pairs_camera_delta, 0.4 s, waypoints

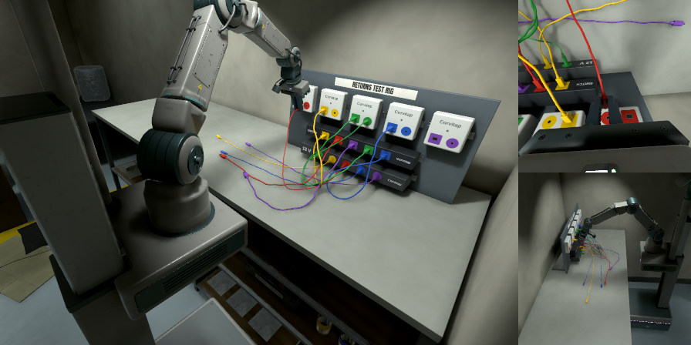R 163 -269 1100, 28 64 72, -72 -36 59, 12. Base. Camera 551, 2 -86 -51

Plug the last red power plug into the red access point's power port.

position x=+5 y=+0 z=+6 rotation rx=+0.1 ry=+0.1 rz=+0.2 grip=-12 | base forward=+0 left=+0 turn_left=+0.0
